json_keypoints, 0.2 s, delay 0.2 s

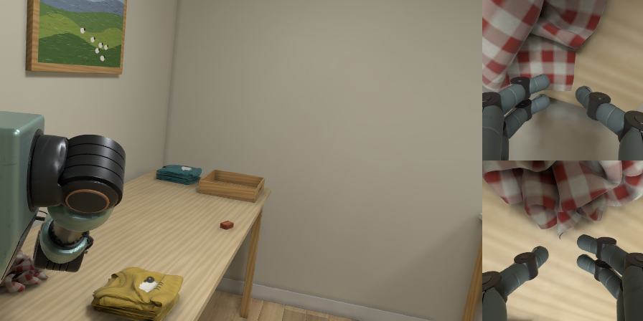R 620 -101 65, 5 13 -99, 100 3 5, 29, tips 0 -23 146, 12 23 147, -12 22 147. L 618 149 66, 8 6 -99, -99 15 -7, 26, tips 0 22 145, 12 -21 146, -12 -21 146. Base. Camera -644 -293 646, 95 -24 -19, -22 -97 12
{"right": {"points": [613.6, -116.5, 183.9, 595.1, -101.6, 63.8, 644.0, -99.9, 66.5], "thumb": [0.0, -23.4, 145.6], "index": [11.5, 22.8, 146.5], "middle": [-11.5, 22.5, 146.9]}, "left": {"points": [608.1, 141.8, 185.4, 595.4, 152.2, 64.3, 640.7, 145.4, 67.7], "thumb": [0.0, 22.1, 144.7], "index": [11.5, -21.1, 146.0], "middle": [-11.5, -20.9, 146.2]}, "base": [0.0, 0.0, 0.000]}

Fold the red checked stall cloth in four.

{"right": {"points": [622.3, -106.1, 155.9, 600.3, -97.4, 35.9, 647.0, -92.8, 36.9], "thumb": [0.0, -22.8, 145.6], "index": [11.5, 21.7, 146.5], "middle": [-11.5, 21.8, 146.9]}, "left": {"points": [610.9, 142.5, 157.2, 596.5, 157.0, 37.0, 639.6, 150.5, 38.9], "thumb": [0.0, 21.3, 145.2], "index": [11.5, -19.8, 146.6], "middle": [-11.5, -20.1, 146.7]}}
